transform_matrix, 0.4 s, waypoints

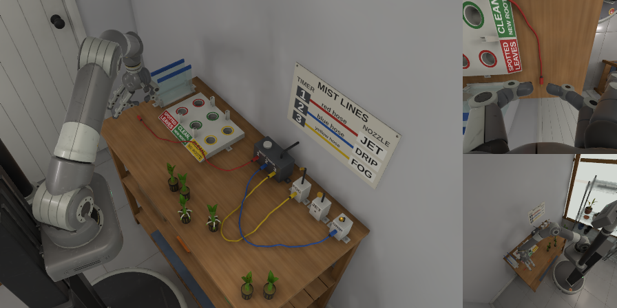R 372 580 149, 0 1 -100, -99 -15 0, 22, tips 0 -24 158, 30 124 157, 0 22 160, -30 124 157. Camera 239 -674 1258, 25 59 -77, 92 -39 0
matrix: 0.148 -0.989 0.001 0.372 -0.989 -0.148 0.008 0.580 -0.008 -0.002 -1.000 0.149; gripper: 0.022; thumb: 0.000 -0.024 0.158; index: 0.030 0.124 0.157; middle: 0.000 0.022 0.160; ring: -0.030 0.124 0.157

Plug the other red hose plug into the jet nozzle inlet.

matrix: 0.243 -0.970 -0.003 0.348 -0.970 -0.243 -0.001 0.608 0.000 0.003 -1.000 0.148; gripper: 0.023
